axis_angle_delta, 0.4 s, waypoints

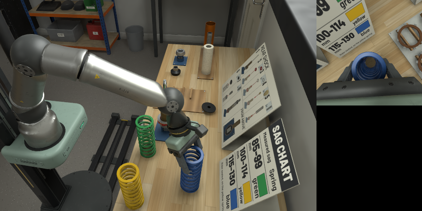R 663 -102 158, 35 -19 -92, -49 -87 0, 70. Camera 667 -542 800, -17 72 -68, 98 19 -4

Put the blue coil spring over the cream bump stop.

position: -4.4 6.6 12.1; rotation: 0.02 -0.03 1.00 8.7; gripper: 5.5
